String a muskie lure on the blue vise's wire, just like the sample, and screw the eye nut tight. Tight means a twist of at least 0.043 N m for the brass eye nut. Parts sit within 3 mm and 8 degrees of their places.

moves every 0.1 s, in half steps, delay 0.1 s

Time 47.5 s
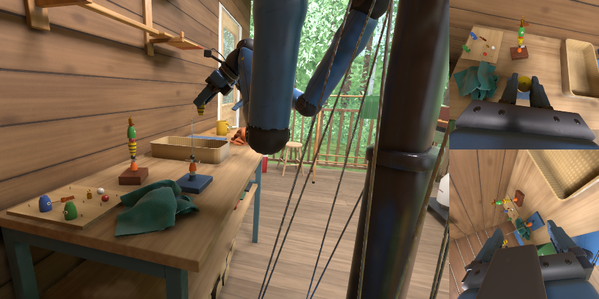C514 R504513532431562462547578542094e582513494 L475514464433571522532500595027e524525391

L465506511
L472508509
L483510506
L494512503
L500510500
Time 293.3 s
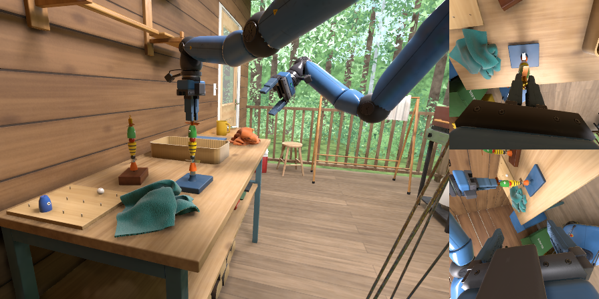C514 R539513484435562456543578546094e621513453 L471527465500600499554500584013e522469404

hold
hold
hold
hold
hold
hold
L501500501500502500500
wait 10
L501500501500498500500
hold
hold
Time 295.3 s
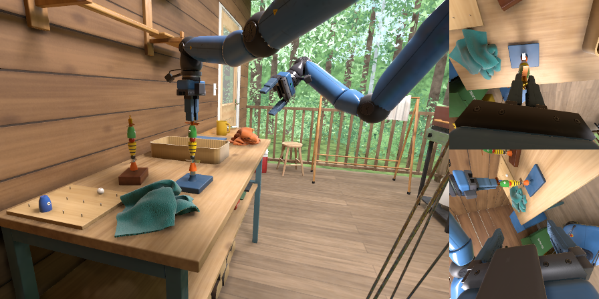C514 R539513484435562456543578546094e621513453 L471527465500600499554500584013e522469404

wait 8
L501500501500502500500
hold
hold
hold
hold
L501500501500498500500
hold
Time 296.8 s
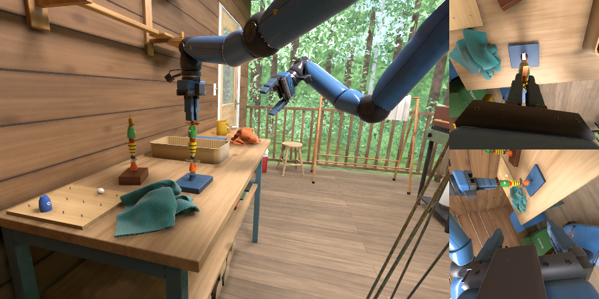C514 R539513484435562456543578546094e621513453 L471527465500600499554500584013e522469404

hold
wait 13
L501500501500502500500
hold
hold
hold
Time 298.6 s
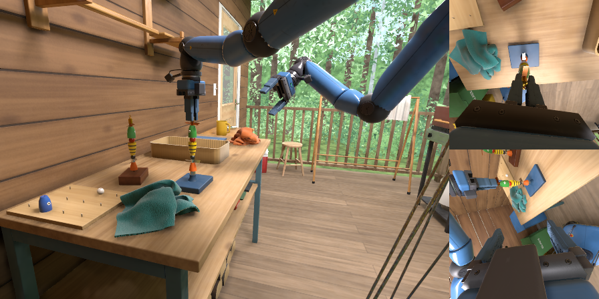C514 R539513484435562456543578546094e621513453 L471527465500600499555500584013e522469404

L501498501500498500500
hold
hold
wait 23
L501500501501502501500
hold
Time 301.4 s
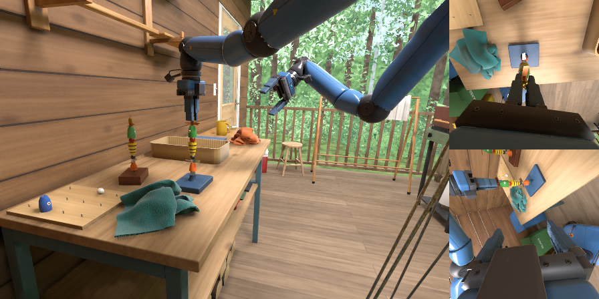C514 R539513484435562456543578546094e621513453 L471527465500600499554500584013e522469404

L501498501500500500500
hold
hold
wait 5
L503500500500498500500
hold
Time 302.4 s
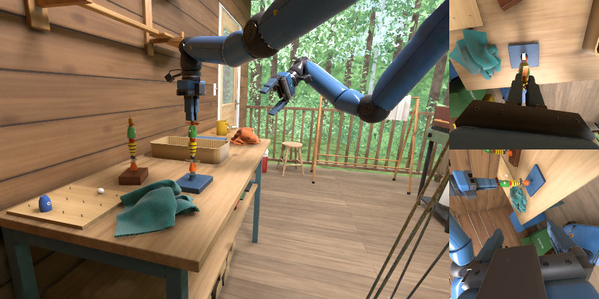C514 R539513484435562456543578546094e621513453 L471527465500600500554500584013e522470403

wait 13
L501500501500502500500
hold
hold
hold
hold
hold
hold
L503500500500498500500
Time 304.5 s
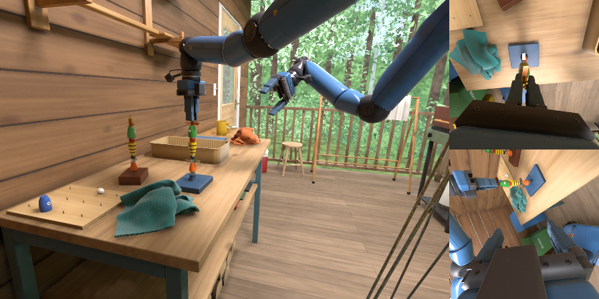C514 R539513484435562456543578546094e621513453 L471527465500600500555500584013e522470403

hold
hold
hold
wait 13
L503500500500502500500
hold
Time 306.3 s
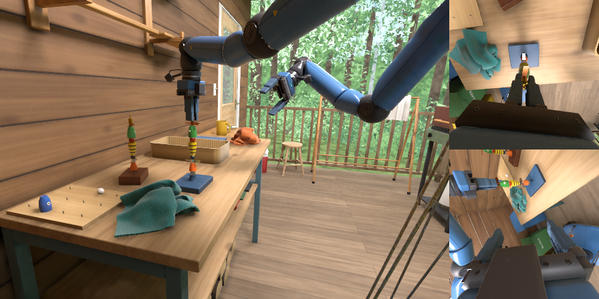C514 R539513484435562456543578546094e621513453 L471527465500600500554500584013e522470403

hold
hold
L503500500500498500500
hold
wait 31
L503500500500502500500
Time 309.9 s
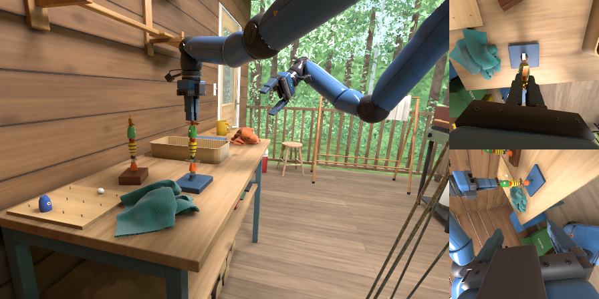C514 R539513484435562456543578546094e621513453 L471527465500600500554500584013e522470403

hold
hold
hold
L503500500500498500500
hold
hold
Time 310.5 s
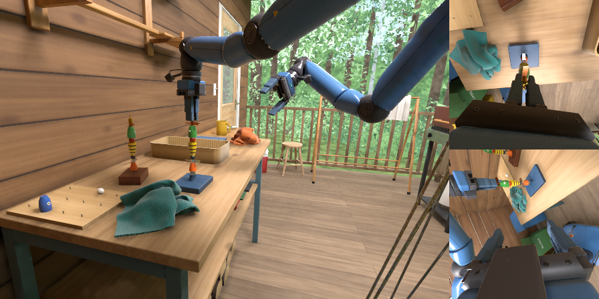C514 R539513484435562456543578546094e621513453 L471527465500600500554500584013e522470403

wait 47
L503498500500498500500
hold
hold
hold
hold
L503500500500502500500
hold
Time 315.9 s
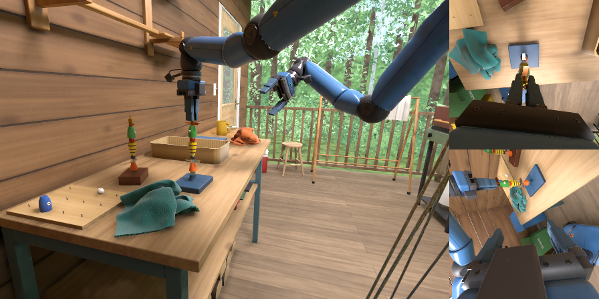C514 R539513484435562456543578546094e621513453 L471527465499600500553500585013e522470403

hold
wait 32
L503498500500498500500
hold
hold
hold
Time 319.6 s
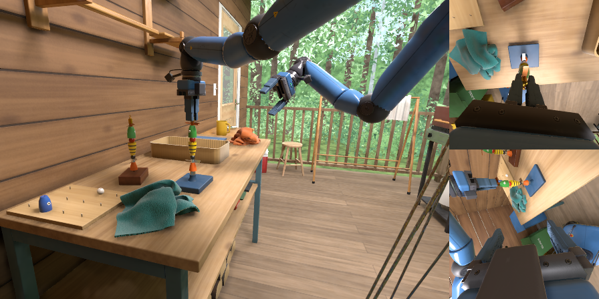C514 R539513484435562456543578546094e621513453 L471527465499600500553500585013e522471403

hold
hold
hold
L503498500500502500500
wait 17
L503498500499498499500
hold
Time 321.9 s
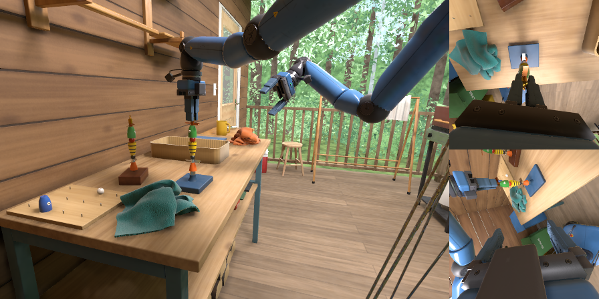C514 R539513484435562456543578546094e621513453 L471527465499600500554500584013e522471403

L503500500500500500500
hold
hold
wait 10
L501498501500502500500
hold
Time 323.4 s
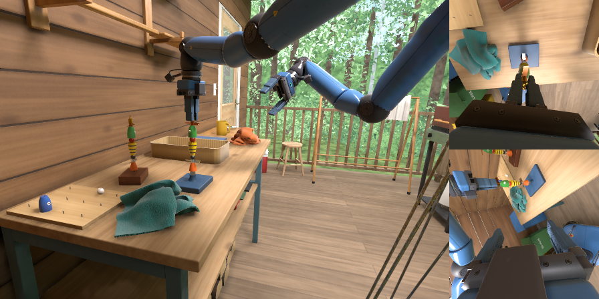C514 R539513484435562456543578546094e621513453 L471527465500600500554501584013e522470403

hold
hold
hold
hold
hold
hold
hold
hold
L503498500500498500500
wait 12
L501498501500502500500
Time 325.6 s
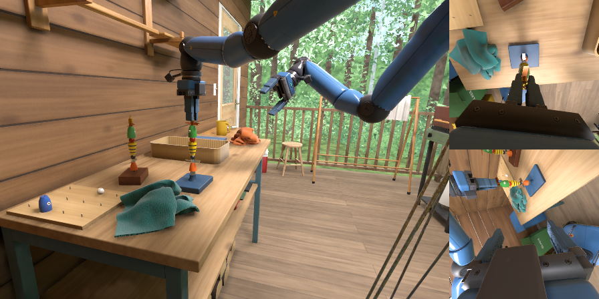C514 R539513484435562456543578546094e621513453 L471527465500600500554501584013e522470403

hold
hold
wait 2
L503498500500498500500
hold
hold
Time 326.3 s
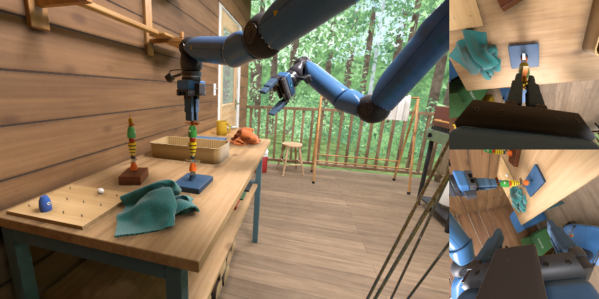C514 R539513484435562456543578546094e621513453 L471527465500600500554500584013e522470403

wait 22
L501498501500502500500
hold
hold
hold
hold
hold
L503498500500498500500
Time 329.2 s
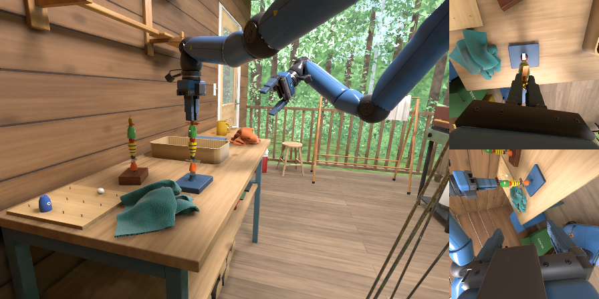C514 R539513484435562456543578546094e621513453 L471527465500600500555501584013e522470403

hold
hold
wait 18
L501498501500502500500
hold
hold
